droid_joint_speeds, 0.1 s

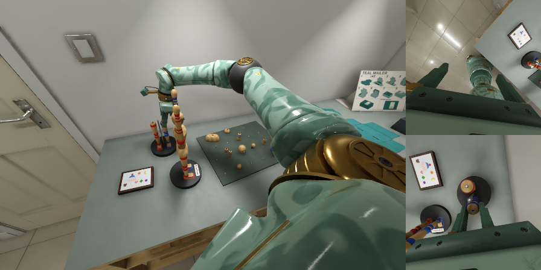R joints 106 41 -110 65 -91 80 -64, 625 -303 159, 12 21 -97, 87 -49 0, 26. L joints 144 43 -110 108 162 -114 97, 417 200 381, 0 0 -100, 0 -100 0, 110. Torso joints 309. Base. Head -46 42. Camera 135 -60 551, 52 -53 -67, -72 -70 0

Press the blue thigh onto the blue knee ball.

[-0.01, 0.02, 0.01, 0.01, 0.02, 0.00, -0.01, 0.57, 0.00, 0.00, 0.00, 0.01, 0.00, 0.00, 0.00, 0.00, 0.000, 0.000, 0.000, 0.00, 0.00, 0.00]
